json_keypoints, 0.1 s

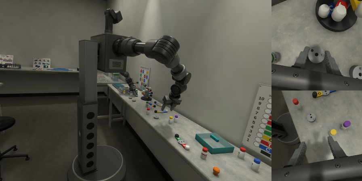R 304 -491 134, 19 47 -86, 93 -37 1, 58. L 540 218 18, 32 -44 -84, -81 -58 0, 41. Base. Camera -413 -1085 467, 57 79 -24, 82 -56 9
{"right": {"points": [280.9, -546.9, 237.6, 267.8, -476.6, 133.7, 339.9, -505.4, 134.2]}, "left": {"points": [501.4, 271.1, 118.0, 515.4, 200.0, 17.6, 564.7, 235.5, 17.7]}, "base": [0.0, 0.0, 0.000]}

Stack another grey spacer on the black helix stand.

{"right": {"points": [280.9, -546.8, 237.6, 267.9, -476.5, 133.8, 340.0, -505.3, 134.2]}, "left": {"points": [502.0, 271.8, 123.8, 518.2, 202.3, 23.5, 563.2, 234.7, 23.6]}}
